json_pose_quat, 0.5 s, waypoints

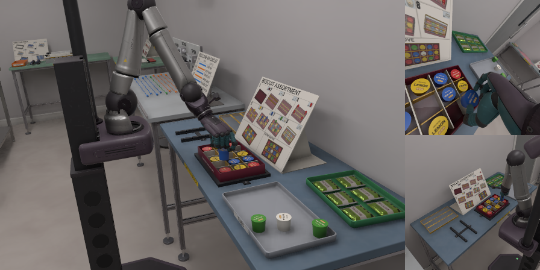R 376 -206 947, 4 0 -100, 50 -87 2, 22, tips 17 21 107, 17 71 108, 6 45 64, -10 41 58, -22 41 53. Base. Camera -21 -1389 1460, 25 91 -34, 95 -29 -7
{"arm": {"position": [0.376, -0.206, 0.947], "rotation": [0.006, 0.966, 0.258, 0.021], "gripper": 0.022, "thumb": [0.017, 0.021, 0.107], "index": [0.017, 0.071, 0.108], "middle": [0.006, 0.045, 0.064], "ring": [-0.010, 0.041, 0.058], "little": [-0.022, 0.041, 0.053]}, "base": [0.000, 0.000, 0.000]}

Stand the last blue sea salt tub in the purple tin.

{"arm": {"position": [0.365, -0.075, 0.936], "rotation": [0.001, 0.970, 0.243, 0.024], "gripper": 0.007, "thumb": [0.017, 0.024, 0.106], "index": [0.017, 0.066, 0.107], "ring": [-0.010, 0.042, 0.058], "little": [-0.021, 0.041, 0.053]}}
